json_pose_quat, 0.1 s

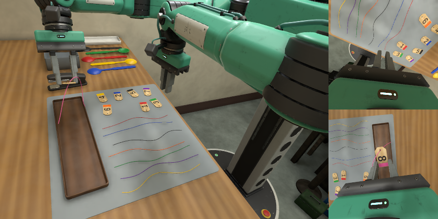R 725 -161 182, 4 48 -87, 100 4 7, 29. L 451 -99 150, 0 -1 -100, 26 -97 1, 12. Base. Camera 746 374 483, -43 -67 -60, -88 45 13
{"right": {"position": [0.725, -0.161, 0.182], "rotation": [0.156, -0.663, -0.705, -0.196], "gripper": 0.029}, "left": {"position": [0.451, -0.099, 0.150], "rotation": [0.003, 0.992, 0.130, -0.001], "gripper": 0.012}, "base": [0.000, 0.000, 0.000]}

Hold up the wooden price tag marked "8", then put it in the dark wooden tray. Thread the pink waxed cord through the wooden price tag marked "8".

{"right": {"position": [0.739, -0.167, 0.165], "rotation": [0.115, -0.662, -0.728, -0.135], "gripper": 0.000}, "left": {"position": [0.449, -0.091, 0.133], "rotation": [0.002, 0.996, 0.091, -0.002]}}
